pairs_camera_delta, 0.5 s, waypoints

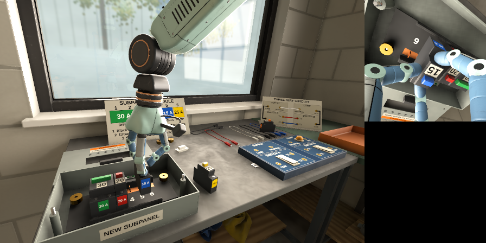R -96 105 411, -14 96 26, -88 0 -47, 32, tips 0 -14 139, 28 7 144, -28 6 144. Base. Camera 330, 5 -95 -30

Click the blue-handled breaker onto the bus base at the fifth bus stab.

position x=-3 y=+32 z=+11 rotation rx=+0.0 ry=+0.1 rz=+0.0 grip=-15 thumb thumb_x=+0 thumb_y=+1 thumb_z=+0 index index_x=-25 index_y=-5 index_z=-11 middle middle_x=+26 middle_y=-3 middle_z=-10
